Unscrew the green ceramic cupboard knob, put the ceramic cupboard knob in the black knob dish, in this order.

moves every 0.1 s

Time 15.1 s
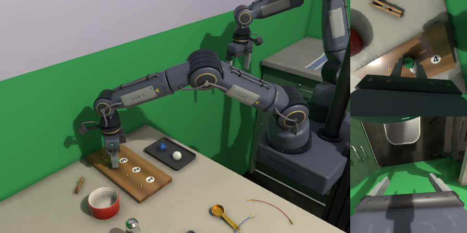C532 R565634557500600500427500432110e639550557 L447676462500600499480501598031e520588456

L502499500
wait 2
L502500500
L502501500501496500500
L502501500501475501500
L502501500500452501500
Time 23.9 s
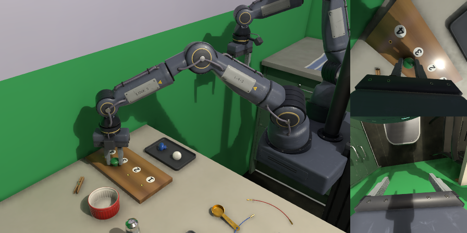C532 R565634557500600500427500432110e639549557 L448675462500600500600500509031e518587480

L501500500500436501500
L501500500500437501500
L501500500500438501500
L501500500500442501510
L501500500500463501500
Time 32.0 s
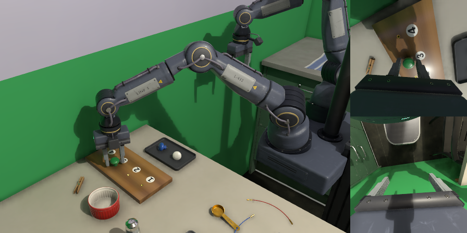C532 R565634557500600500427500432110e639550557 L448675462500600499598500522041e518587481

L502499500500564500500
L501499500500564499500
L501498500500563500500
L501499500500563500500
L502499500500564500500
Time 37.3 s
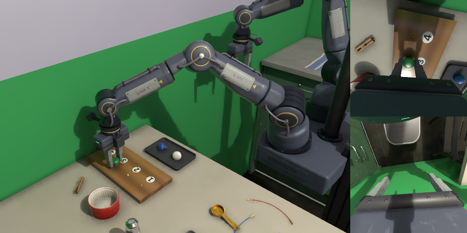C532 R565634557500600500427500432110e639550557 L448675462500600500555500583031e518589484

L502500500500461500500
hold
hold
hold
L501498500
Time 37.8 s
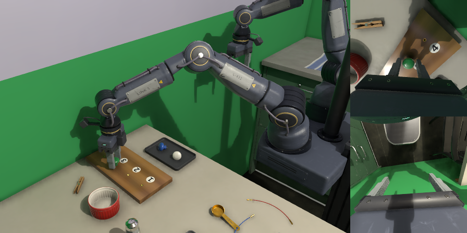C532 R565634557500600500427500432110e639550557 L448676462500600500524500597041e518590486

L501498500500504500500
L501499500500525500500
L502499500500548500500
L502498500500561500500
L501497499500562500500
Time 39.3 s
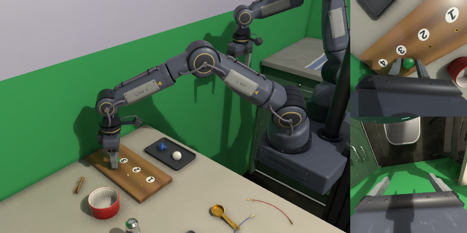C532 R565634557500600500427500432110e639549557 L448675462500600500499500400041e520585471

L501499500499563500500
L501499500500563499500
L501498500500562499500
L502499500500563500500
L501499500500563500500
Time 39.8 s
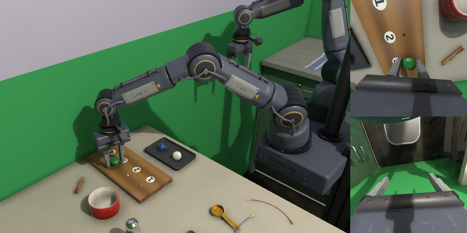C532 R565634557500600500427500432110e639549557 L448675462500600500409500459041e520585465

L501499500500562500500
L501499500500562500500
L502498500500563500500
L502498500500562500500
L501499500500562500500
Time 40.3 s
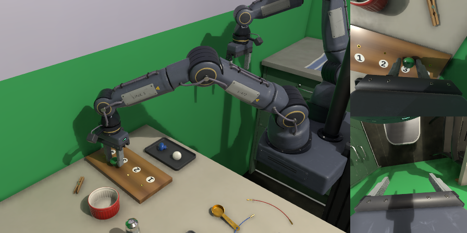C532 R565634557500600500427500432110e639549557 L448675462500600500423500564041e520586459

L501499499500563500500
L501499500500560500485
L502499500500538500500
L502499500
hold
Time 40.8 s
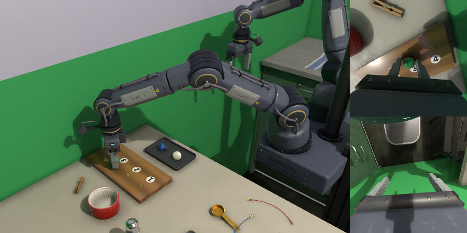C532 R565634557500600500427500432110e639549557 L448675462500600499480501598034e520587456

hold
hold
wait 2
L501499500500475501500
L501499500500450501500
L501499500500438501500
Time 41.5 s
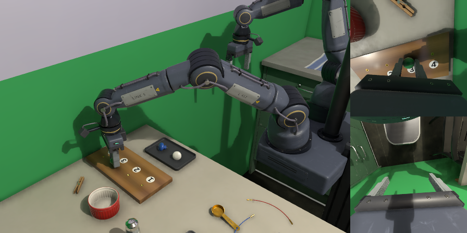C532 R565634557500600500427500432110e639549557 L448675462500600500458500591031e520587457

L501499500500438500500
L501499500501437501500
L501499500500438501500
L502499500500437500500
L502499500500438500500
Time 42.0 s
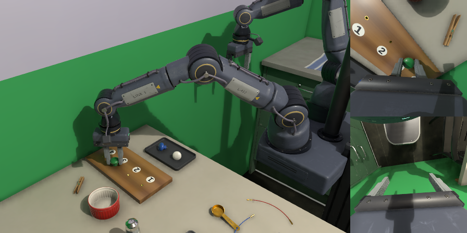C532 R565634557500600500427500432110e639549557 L448675462500600500400500492031e520586463

L502499500500437500500
L502499500500436500500
L502499500500438500500
L502499500500438501500
L502500500500437501500
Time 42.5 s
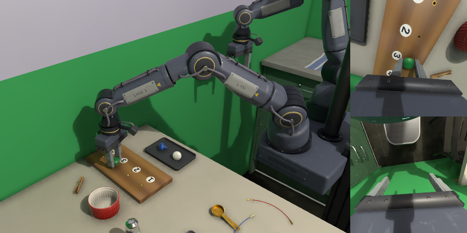C532 R565634557500600500427500432110e639549557 L448675462500600500464500407031e520585468

L502500500500437500500
L501500500500438500500
L501500500500437500500
L501500500500437500500
L501500500500438501500
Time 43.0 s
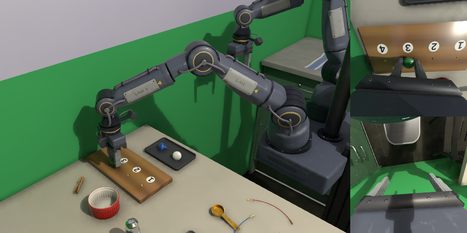C532 R565634557500600500427500432110e639549557 L448675462500600500570500428031e519586474

L501500500500438501500
L501500500500437501500e498505515
L501500501500437500500
L501500501500437501500
L501500500500438501500
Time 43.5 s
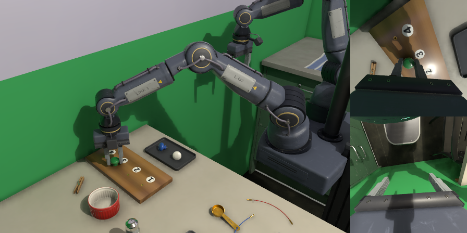C532 R565634557500600500427500432110e639550557 L448675462500600499595500531031e518587481

L501500500500436501500
L501500500500438501500
L501500500500441501510
L501500500500461500500
L501500500500485500500
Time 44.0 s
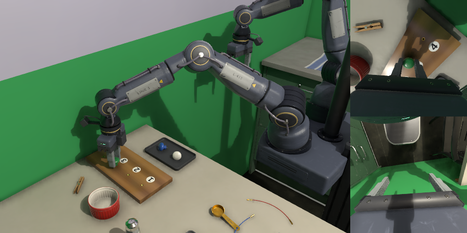C532 R565634557500600500427500432110e639550557 L448675462500600500526500597031e518590486

hold
hold
hold
L502498500500504500500
L502498500500525500500
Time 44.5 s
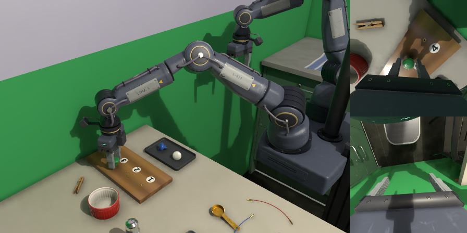C532 R565634557500600500427500432110e639550557 L448675462500600500526500597041e518590486

L501499500500548500500
L501498500500561500500
L501497500500564500500
L502497500500564500500
L502498499500563500500
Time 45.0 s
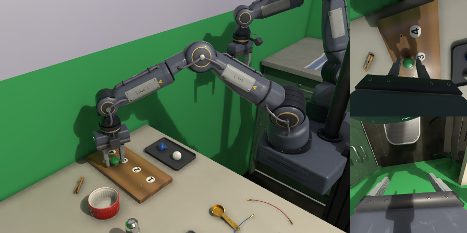C532 R565634557500600500427500432110e639550557 L448675462500600500595500532041e518587481

L501499500500564500500
L501499500500563500500
L501499500500562500500
L502499500500563500500
L502499500500562500500
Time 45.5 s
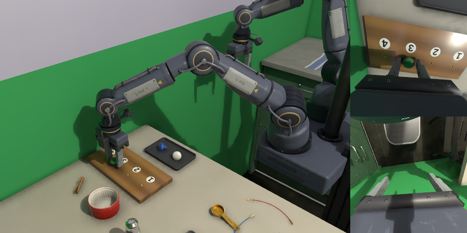C532 R565634557500600500427500432110e639550557 L448675462500600500569500428041e519585474

L501498500500562500500e500500492
L501498500500562500500
L502499500499563500500
L502499500499563500500
L502499500500563499500
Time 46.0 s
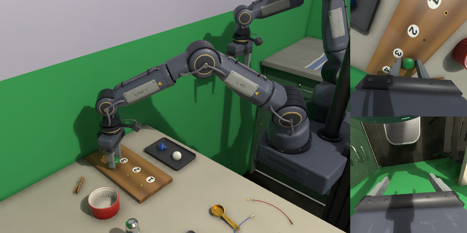C532 R565634557500600500427500432110e639549557 L448675462500600500465499406041e520585469

L501499500500563499500
L501499500500564500500
L501498500500563501500
L501498500500563500500
L502499500500563500500
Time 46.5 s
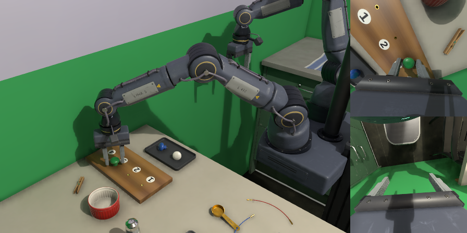C532 R565634557500600500427500432110e639549557 L448675462500600500401500490041e520585463

L502499500500564500500
L501499500500563500500
L501499500500564500500
L501499500500563500500
L502498500500560500485
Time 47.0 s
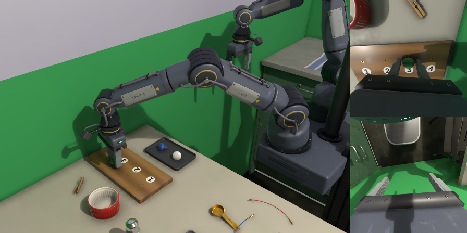C532 R565634557500600500427500432110e639549557 L448675462500600500449500586041e520587457

L502499500500538500500
L501499500500515500500
L501499500
L501499500500500501500
hold
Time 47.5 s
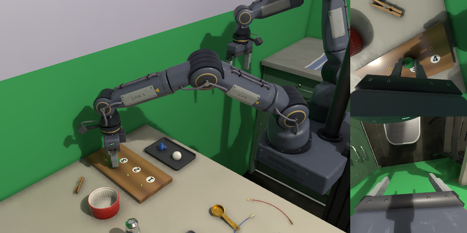C532 R565634557500600500427500432110e639549557 L448675462500600500480500598031e521587456

hold
L501499500500475500500
L501499500500450500500
L501500500500437500500
L501500500500436501500
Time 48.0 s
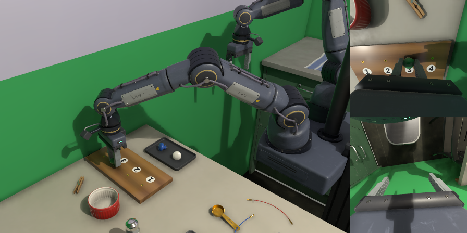C532 R565634557500600500427500432110e639549557 L448675462500600500431500573031e520586459

L501500500500437501500
L501500500500438501500
L501500500500438500500
L501500500500438500500
L502500500500437501500
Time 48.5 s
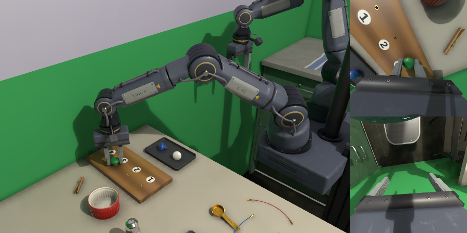C532 R565634557500600500427500432110e639550557 L448675462500600500405500469031e520585464

L502500500500437501500
L502500500500437500500
L502500500500438500500
L502500500500438500500
L502500500500436500500
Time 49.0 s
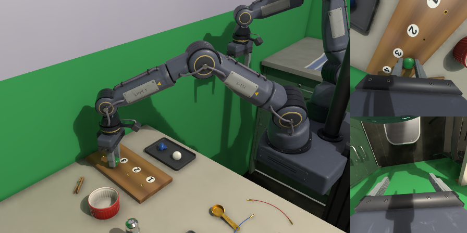C532 R565634557500600500427500432110e639549557 L447675462500600500486500401031e520585470

L502500500500436500500
L502500500500437501500
L502500500500437501500
L502500500501437500500
L502500500501437500500
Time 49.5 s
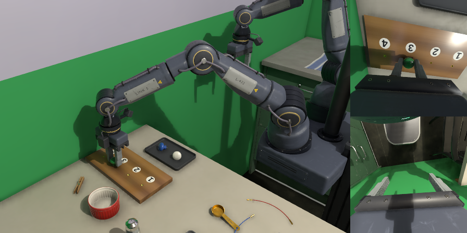C532 R565634557500600500427500432110e639549557 L448675462500600500583500445031e519586476

L502500500500437501500
L501500500500438501500
L501500500500436500500
L501500500500436500500
L501500500500437501500
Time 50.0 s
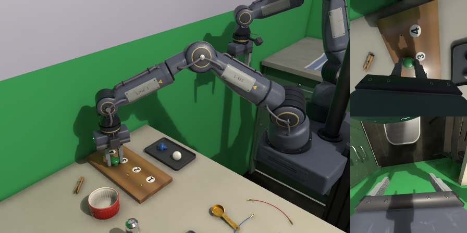C532 R565634557500600500427500432110e639549557 L448675462500600500585500552031e518588482

L501500500500438501500e498507515
L501500500500441501510
L501500500500463500500
L501500500500484500500
hold
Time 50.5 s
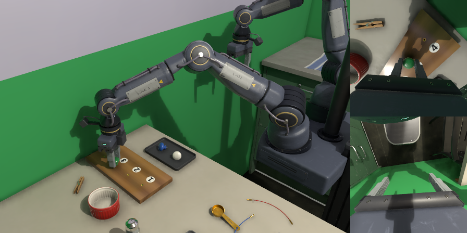C532 R565634557500600500427500432110e639550557 L448675462500600500524500597039e517590486

hold
hold
L502498500500505500500
L502498500500525500500
L502499500500548500500
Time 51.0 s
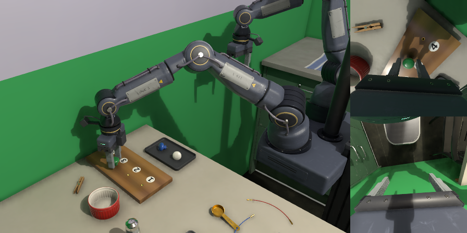C532 R565634557500600500427500432110e639550557 L448675462500600500537500593041e518589486

L501498500500560500500
L501497499500563500500
L501498500500563500500
L501499500500563500500
L501498500500564500500
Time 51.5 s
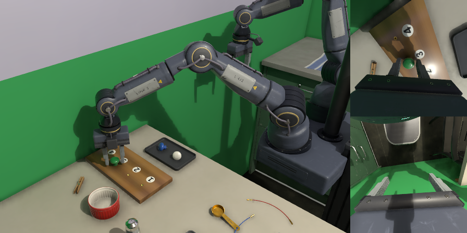C532 R565634557500600500427500432110e639550557 L447675462500600500600500509041e518587480

L502498499500562500500
L502499500500562500500
L502499500500563500500
L501499500500564500500
L501499500500563500500
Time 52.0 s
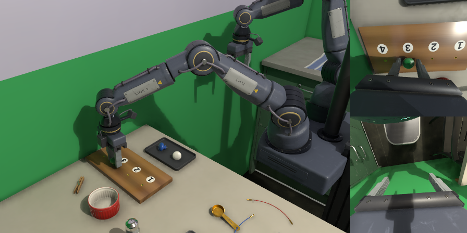C532 R565634557500600500427500432110e639550557 L448675462500600500552500415041e519585473

L501498500500563500500
L502498500500564500500
L502499500500562500500
L502499500500564500500
L501499500499564500500
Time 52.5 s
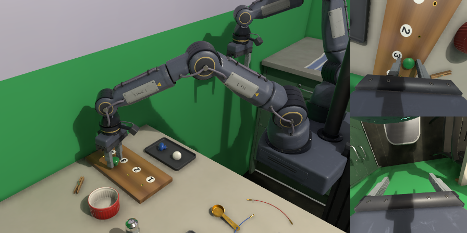C532 R565634557500600500427500432110e639550557 L448675462500600500445500417041e520585467

L501499500499562500500
L501499500500562500500
L502498499500562500500
L502498500500564500500
L501499500500563500500
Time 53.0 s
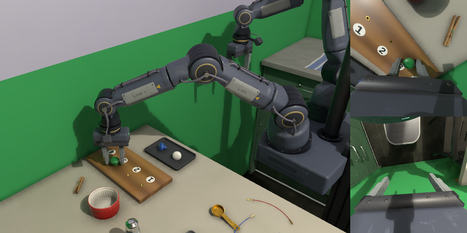C532 R565634557500600500427500432110e639550557 L448675462500600500401500513041e520585461

L501499500500563500500
L501499500500562500500
L502499500500562500500
L502499500500559500485
L502499500500539500500
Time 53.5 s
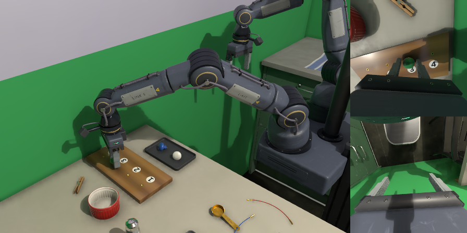C532 R565634557500600500427500432110e639550557 L448675462500600500467500594041e521587456

L501499500500515500500
hold
hold
hold
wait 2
L501499500500475501500
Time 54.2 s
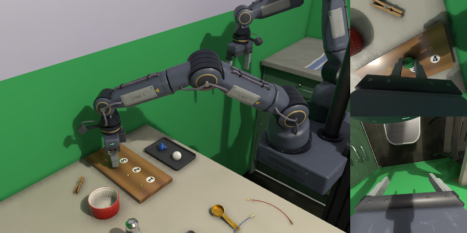C532 R565634557500600500427500432110e639550557 L448675462500600500480500598031e521587456

L501499500500450501500
L501499500500438500500
L501500500500437500500
L501500500500437501500
L501500500500436501500
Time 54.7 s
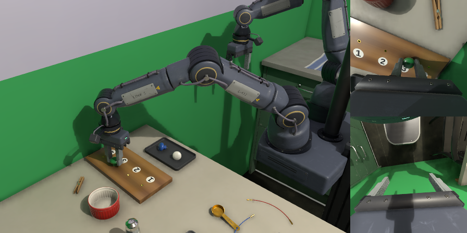C532 R565634557500600500427500432110e639550557 L448675462500600500406500535031e520586460

L502500500500437500500
L502500500500437500500
L502500500500436500500
L502500500500437500500
L502500500500438500500
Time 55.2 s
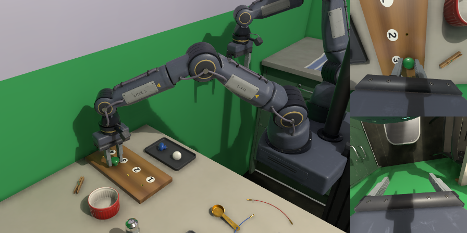C532 R565634557500600500427500432110e639550557 L447675462500600500427500432031e520585466

L502500500500436501500
L502500500500436501500
L502500500500436500500
L502500500500437500500e497503516
L502500500500438500500
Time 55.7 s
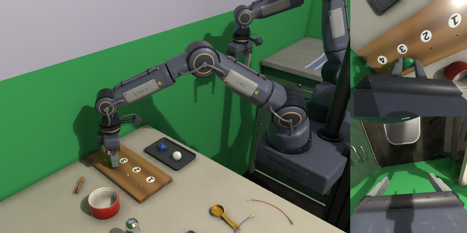C532 R565634557500600500427500432110e639549557 L447675462500600499531500405031e519585472

L502500501500438500500
L502500501501437500500
L502500501501437501500
L502500500500437501500
L502500500500437500500
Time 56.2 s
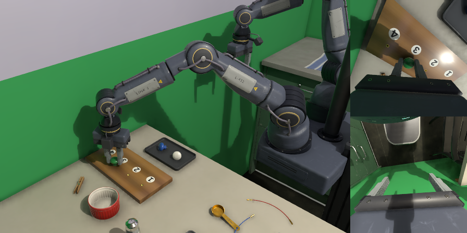C532 R565634557500600500427500432110e639549557 L448675462500600500599500487031e519586479

L502500500500438500500
L501500500500437500500
L501500500500438500500
L501500500500437501500
L501500500500441501510
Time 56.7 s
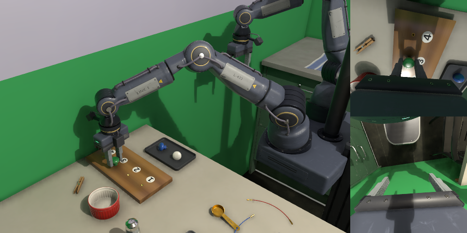C532 R565634557500600500427500432110e639549557 L448675462500600500556500583031e518588484

L501500500500461501500
L501500500500485500500
hold
hold
hold
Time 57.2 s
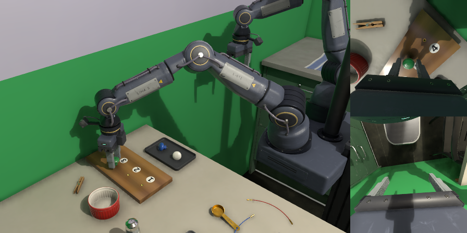C532 R565634557500600500427500432110e639549557 L447675462500600500524500597041e518590486

L502498500500504500500
L502498500500525500500
L502499500500548500500
L501498500500561500500
L501497500500562500500
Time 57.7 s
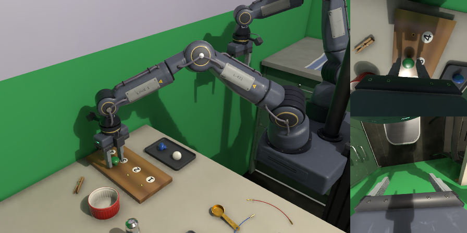C532 R565634557500600500427500432110e639549557 L448675462500600500572500569041e518588483

L501497500500563500500
L502498499500562500500
L502499500500563500500
L502499500500563500500
L501499500500564500500
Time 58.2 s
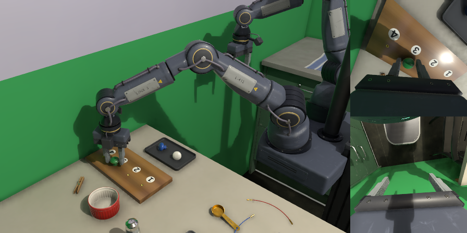C532 R565634557500600500427500432110e639549557 L448675462500600500594500466041e519585477

L501499499500563500500e500500491
L501499500500563500500
L501498500500564500500
L502498500500563500500
L502499500500563500500
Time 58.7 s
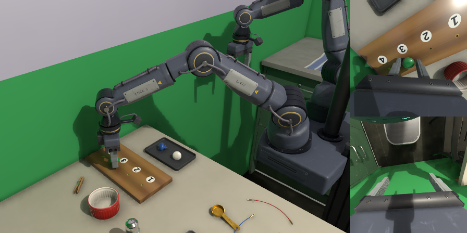C532 R565634557500600500427500432110e639549557 L448674462500600500510500400041e520585471

L502499500500564500500
L501499500499562500500
L501499500499563500500
L501499501500563500500
L501498500500563500500
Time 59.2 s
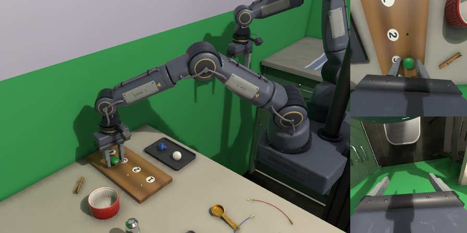C532 R565634557500600500427500432110e639549557 L448675462500600500415500448041e520585465

L502498500500564500500
L502499500500563500500
L502499499500563500500
L501499500500563500500
L501499500500562500500
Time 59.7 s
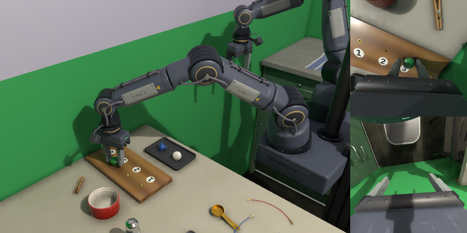C532 R565634557500600500427500432110e639549557 L448674462500600500411500545041e521586459

L501499500499564500500
L501499500500560500485
L502499500500539500500
hold
L501498500500503501500
